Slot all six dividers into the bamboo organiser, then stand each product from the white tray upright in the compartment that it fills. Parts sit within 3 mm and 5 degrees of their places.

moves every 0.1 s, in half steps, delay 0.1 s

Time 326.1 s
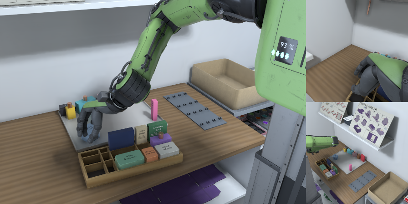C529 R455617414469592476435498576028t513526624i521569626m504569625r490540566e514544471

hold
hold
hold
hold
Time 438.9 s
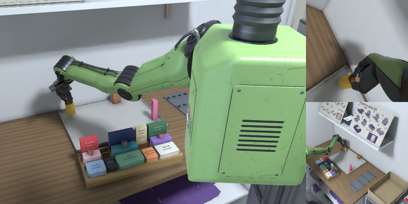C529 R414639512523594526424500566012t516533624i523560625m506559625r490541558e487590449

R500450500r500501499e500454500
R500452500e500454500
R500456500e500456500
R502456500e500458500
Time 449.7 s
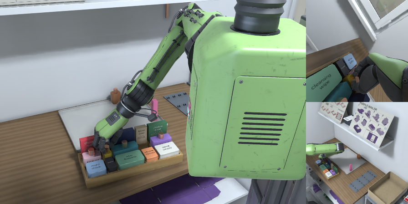C529 R466645438479595523424499435014t515531624i524561626m506560626r490540566e534549480

Rt501507498i499497499m500497498r500500499
Rt501514496i499495498m500495497r500500497
Rt502517495i498493497m500493496
Rt501515495r500500497
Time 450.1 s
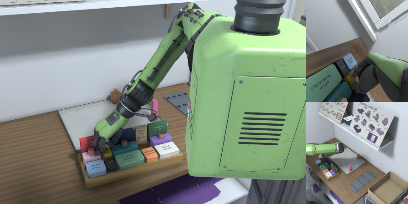C529 R466645438479595523424499435012t515532624i524560626m506559625r490540565e534549480

Rt501515495i499491497m499492497r500500497
hold
Rr500500497
Rm500493497r500501497
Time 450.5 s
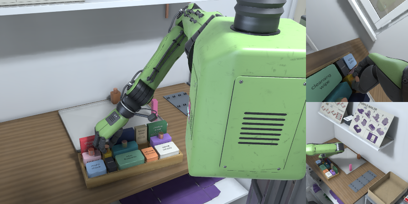C529 R466645438479595523424499435011t515533624i524560625m506558625r490540561e534549480

hold
R498498500500502500500
R498496500500506500500r500501498
R498496500
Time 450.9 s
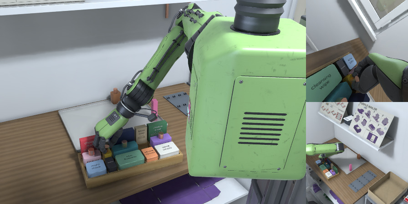C529 R465645439479595523424499435011t515533624i525559625m506558625r490541558e534549480

hold
Rr500501499
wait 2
R500500500
R500504500
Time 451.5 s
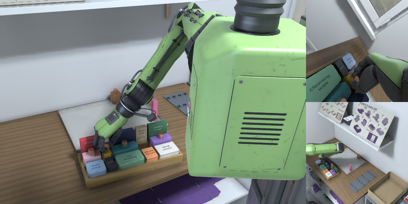C529 R465644439480595523422499437011t515533624i525559625m506558625r490543556e534549480

hold
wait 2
Rt501511497i498494498m500495498
Rt500504499i499498499m500498499
Rt500499500i500501500m500501500
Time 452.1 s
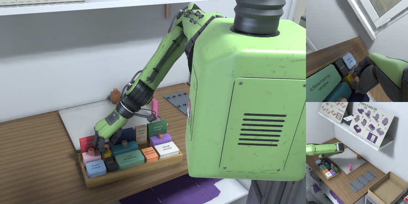C529 R465645439480595523423499437011t515533624i524559625m506558625r490543556e534550480

Rt500498500i501502500m500502500
Rt500497500i500503500m500503500
Rt500496500i500504500m500504500
Rt500496500i499505500m500507500r500498504
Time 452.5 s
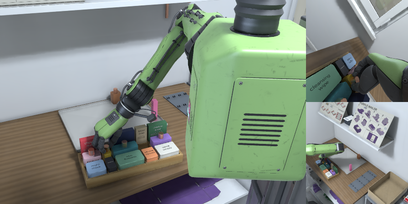C529 R465645439480595523423499437016t515530624i525561625m506560626r490543556e534550480

Rt500498500m500505500r500499505
Rr500500506
Rr500499506
Rr500499505
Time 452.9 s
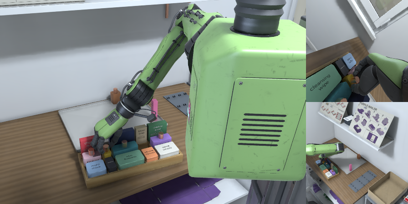C529 R465645439480595523423499437024t515527624i524566625m506566626r490541561e534550480

hold
hold
R500494498r500500501
R500482498e502484500
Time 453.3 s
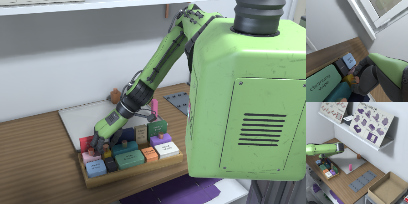C529 R465645439480595523422499437024t515527624i524566625m506566626r490540565e534550480

R500464500e500468500
R502452500e498454500
R502450500e498452500
R502456502e504458499
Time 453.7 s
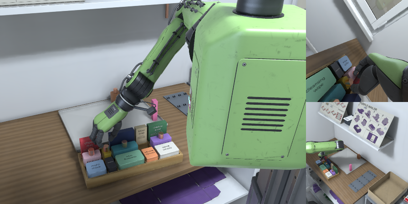C529 R465637438480595523422499437024t515527624i524566625m506566626r490540566e534543480

R500470502e506472499
hold
R500498500
hold
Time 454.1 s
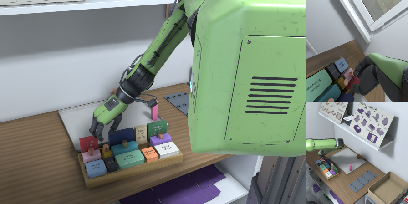C529 R465632439479595523423499437024t515527624i524566625m506566626r490540566e534537480

hold
R489498516503510504500t500498500i500502500m500502500
R479496537505520505500
R465492562508532509500i500502500
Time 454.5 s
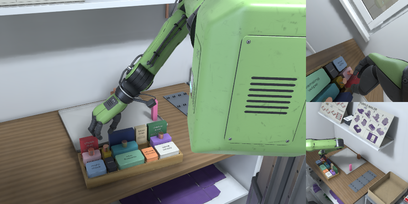C529 R464632441479595525420498441026t515526624i524567625m506567626r490540566e535538480

R459488581509544513500
R461488591507552513500
R469486592505554513500
R477488588503554516500
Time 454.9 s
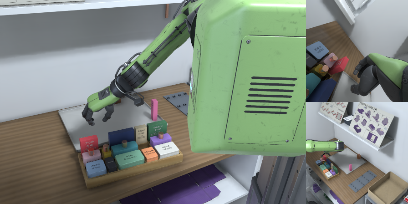C529 R456629459482592536405493469028t515525624i524568625m506568626r490540566e538542480

R482490585503554516500
R488490584501554516500
R488488584499556516500
R488488586500556518500
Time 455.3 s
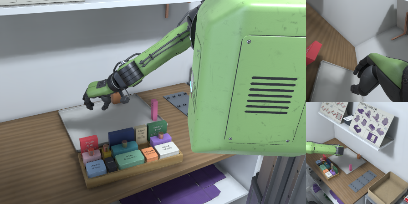C529 R452627477488590542402482508028t515525624i524569625m506568626r490540566e543550478

R490488585500554518500
R493486587501554516500
R493482589501554516500
R495480589499554516500
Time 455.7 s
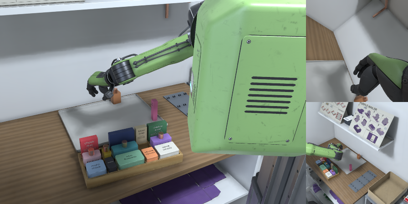C529 R451625496494589545416471546028t515525624i524569625m506568626r490540566e544561474

R497480588499554516500
R502480585497554517500
R506478580495554517500
R508480574495554515500
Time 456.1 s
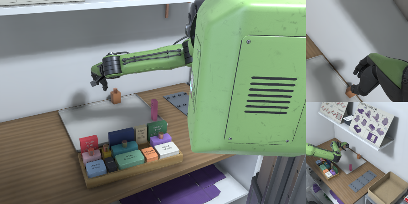C529 R451622514501590543445465575028t515525624i524569625m506568626r490540566e539571470

R511482567493554516500
R512484561491554516500
R511486557489554516500
R510488549487552517500
